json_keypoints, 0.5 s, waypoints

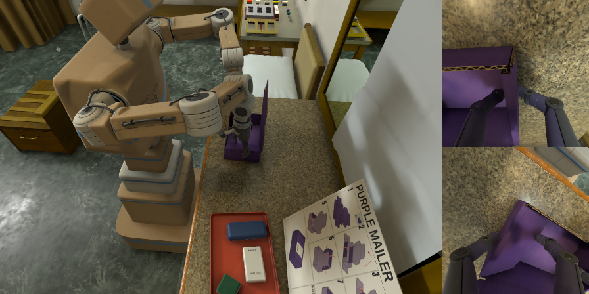R 427 -88 52, 0 9 -100, -44 89 8, 63, tips 0 -38 146, 0 42 147. L 449 108 20, 26 -4 -97, 6 100 -3, 2, tips 0 9 143, 0 -10 144. Base. Camera 411 -737 785, -6 66 -75, 100 9 0
{"right": {"points": [427.2, -98.3, 171.0, 445.5, -125.0, 48.2, 408.9, -50.3, 54.8], "thumb": [0.0, -38.5, 146.1], "index": [0.0, 41.6, 147.1]}, "left": {"points": [417.8, 113.5, 136.0, 449.3, 119.5, 19.8, 448.0, 97.1, 20.5], "thumb": [0.0, 9.3, 143.3], "index": [0.0, -9.7, 143.9]}, "base": [0.0, 0.0, 0.000]}

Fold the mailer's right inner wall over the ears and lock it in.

{"right": {"points": [427.5, -102.3, 150.4, 454.4, -120.4, 29.6, 400.9, -75.0, 31.3], "thumb": [0.0, -32.5, 145.1], "index": [0.0, 31.1, 146.1]}, "left": {"points": [417.8, 112.8, 135.0, 449.1, 117.7, 18.8, 448.0, 97.6, 19.4], "thumb": [0.0, -14.6, 128.7], "index": [0.0, 24.5, 121.8]}, "base": [0.2, 0.0, 0.000]}
